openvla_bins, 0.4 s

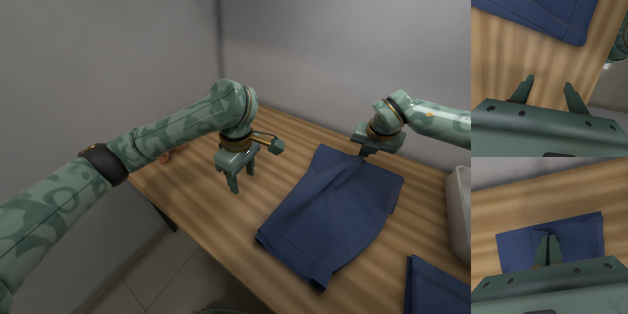R 430 -15 567, 30 44 85, 79 38 -48, 3. L 19 60 444, 12 73 67, -60 59 -53, 60. Base. Head 7 47. Camera 1259, 0 -68 -74

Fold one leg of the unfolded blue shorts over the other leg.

137 142 133 136 119 136 13 128 128 128 128 128 128 139 128 128 128 128 128
